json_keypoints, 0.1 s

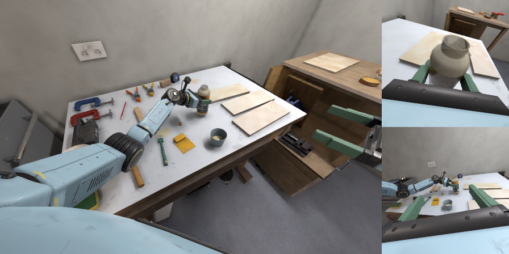R 411 -219 305, 51 86 -7, 86 -51 4, 110. L 707 129 111, 72 -60 -34, -65 -76 -2, 64. Camera 98 23 527, 66 20 -72, 29 -96 0
{"right": {"points": [349.2, -321.7, 313.3, 354.7, -185.8, 302.5, 466.4, -252.1, 307.3]}, "left": {"points": [620.6, 201.0, 151.6, 680.1, 96.7, 109.7, 734.4, 161.0, 111.4]}}

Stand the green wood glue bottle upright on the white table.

{"right": {"points": [349.0, -321.7, 313.4, 354.4, -185.8, 302.6, 466.1, -252.0, 307.4]}, "left": {"points": [626.1, 204.7, 138.9, 689.3, 104.7, 96.8, 736.6, 161.8, 97.5]}}
